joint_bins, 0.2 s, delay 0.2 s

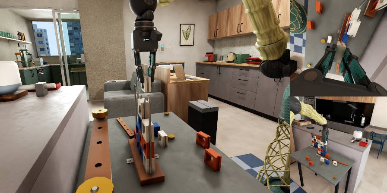R joints 146 7 -7 82 -3 -63 103, 827 -357 281, -1 -1 -100, 93 -36 0, 22. Torso joints 497. Base. Camera 1145 106 350, -54 -80 -24, -82 57 -3

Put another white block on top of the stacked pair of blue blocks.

125 128 128 124 129 126 128 29 128 128 128 128
